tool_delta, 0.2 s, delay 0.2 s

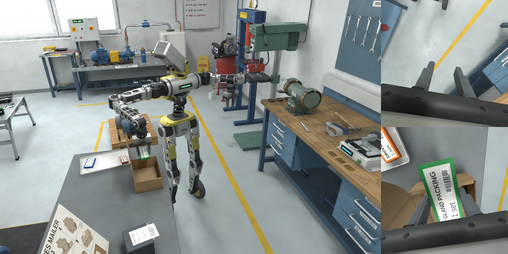R -315 889 1399, 0 100 0, 96 0 29, 55. L 272 780 1835, 0 100 0, 82 0 57, 40. Base. Camera 1007, -1 46 89, 100 3 0

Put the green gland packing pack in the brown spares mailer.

R405492499501500502492 L500500500 B500500500
